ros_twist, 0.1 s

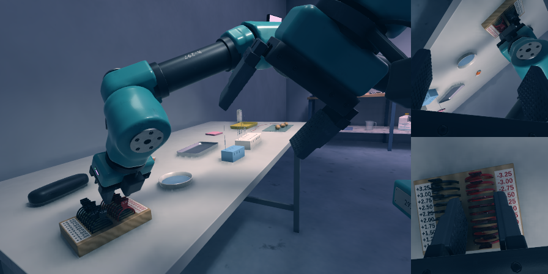R 813 89 72, 57 -33 -76, -51 -86 -1, 31. L 518 199 219, 63 -18 -75, 77 24 59, 93. Camera 530 457 253, 23 -95 -20, -97 -22 -7

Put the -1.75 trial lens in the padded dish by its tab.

right_twist: {linear: {x: 0.001, y: -0.001, z: 0.003}, angular: {x: 0.00, y: 0.00, z: 0.00}}
right_gripper: {position: 0.010}
left_twist: {linear: {x: 0.000, y: 0.000, z: 0.000}, angular: {x: 0.00, y: 0.00, z: 0.00}}
left_gripper: {position: 0.093}
